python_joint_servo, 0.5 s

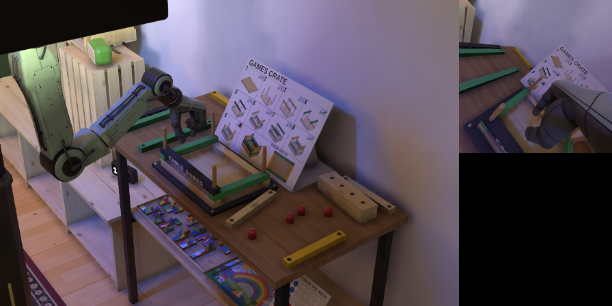R joints -3 0 119 3 -81 -11, 557 52 140, 2 -6 -100, 97 23 1, 15, tips 20 32 148, 21 80 150, 8 53 90, -13 48 80. Torso joints 745. Base. Camera -540 -1614 1289, 51 68 -52, 80 -60 0
arm.servo_j([-0.055, 0.006, 2.071, 0.056, -1.422, -0.191])
arm.gripper.move(0.015)
arm.move_thumb(0.020, 0.032, 0.148)
arm.move_index(0.021, 0.080, 0.150)
arm.move_middle(0.008, 0.053, 0.090)
arm.move_ring(-0.013, 0.048, 0.080)
torso.move(0.745)
base.move(0.000, 0.000, 0.000)

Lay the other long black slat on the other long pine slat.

arm.servo_j([-0.232, 0.144, 1.874, 0.115, -1.361, -0.394])
arm.move_thumb(0.020, 0.033, 0.149)
arm.move_index(0.020, 0.080, 0.150)
arm.move_ring(-0.013, 0.048, 0.079)
